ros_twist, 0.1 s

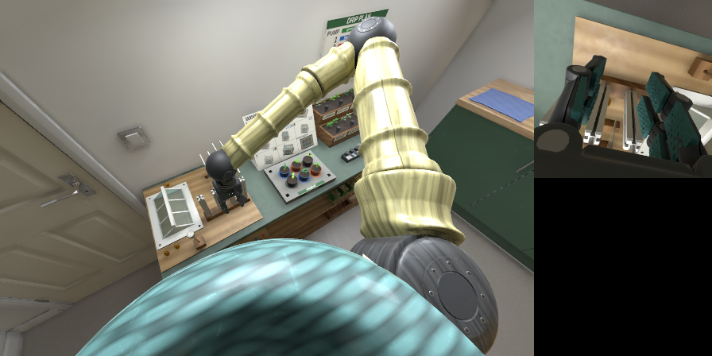R 491 -61 1041, 6 0 -100, -6 100 0, 48. Base. Head -25 53. Camera 117 -32 1666, 54 -25 -80, -42 -91 0

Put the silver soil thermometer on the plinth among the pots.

twist: {linear: {x: -0.037, y: 0.235, z: 0.003}, angular: {x: -0.01, y: 0.11, z: 0.01}}
gripper: {position: 0.048}
cmd_vel: {linear: {x: 0.000, y: 0.000}, angular: {z: 0.00}}
head: {pan: 0.00, tilt: 0.00}
